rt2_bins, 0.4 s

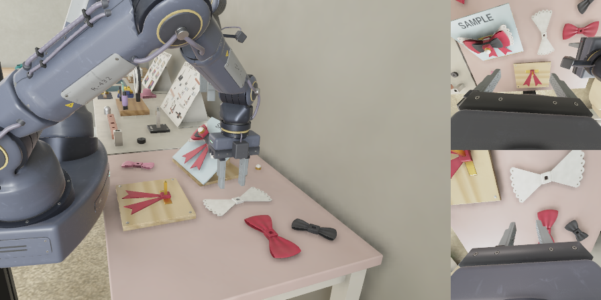R 477 -64 117, -1 0 -100, 98 18 -1, 42. L 438 116 299, 0 0 -100, 4 -100 0, 106. Base. Camera 310 -743 467, 20 91 -36, 98 -19 5

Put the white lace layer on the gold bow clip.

0 180 86 111 128 127 130 157 151 106 65 129 127 149 152 128 128 128
